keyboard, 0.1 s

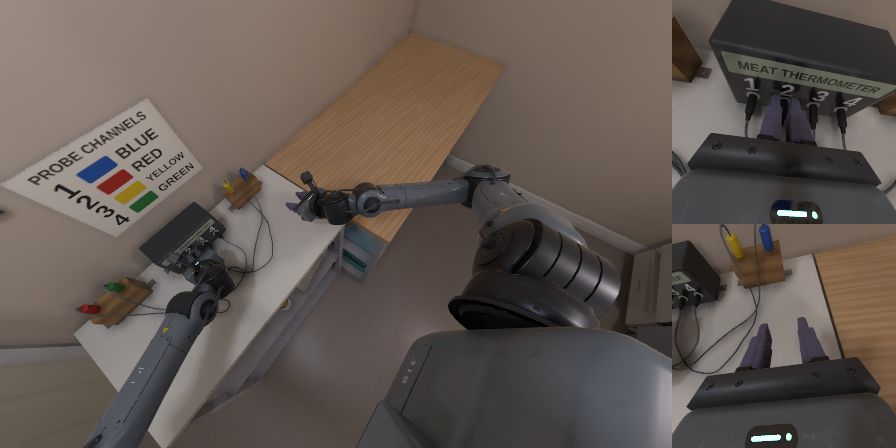R -131 612 384, -65 59 47, 59 0 81, 38. L -439 672 221, -68 53 50, 59 0 81, 13. Base. Camera 722, 0 90 44, 100 0 0

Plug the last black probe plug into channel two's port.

L> d4 r4 s3 z22
